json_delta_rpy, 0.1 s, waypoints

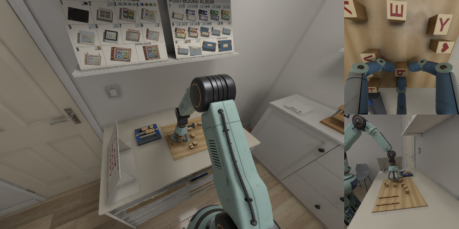R 500 -80 36, 0 0 -100, -84 54 0, 33, tips 0 -24 132, 21 12 133, -21 12 133. Base. Camera 47 177 722, 70 -29 -65, -39 -92 0

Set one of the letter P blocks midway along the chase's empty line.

{"arm": {"position": {"x": 0.1, "y": 0.2, "z": -1.4}, "rotation": {"roll": -0.1, "pitch": -0.4, "yaw": 0.0}, "thumb": {"thumb_x": 0.0, "thumb_y": -0.2, "thumb_z": 0.0}, "index": {"index_x": 0.0, "index_y": 0.1, "index_z": -0.1}, "middle": {"middle_x": -0.1, "middle_y": 0.1, "middle_z": -0.1}}, "base": {"forward": -0.4, "left": 0.0, "turn_left": 0.0}}
